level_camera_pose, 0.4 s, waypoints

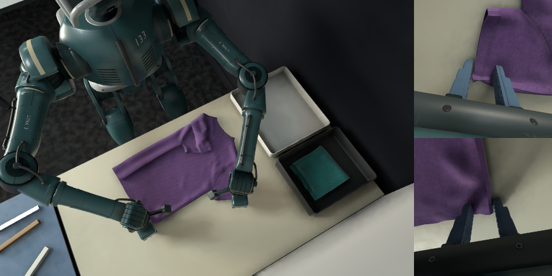R -226 1033 140, -3 100 4, 53 5 -85, 31. L 76 1033 235, -1 100 5, -6 -5 100, 31. Base. Camera 1807, -2 92 40, 100 2 0
R444758285497600504553505415031 L519758309499600505494495600031 B500500500

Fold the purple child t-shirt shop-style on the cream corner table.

R443759285497600504553505415026 L519759309500600504494496600025 B499500500
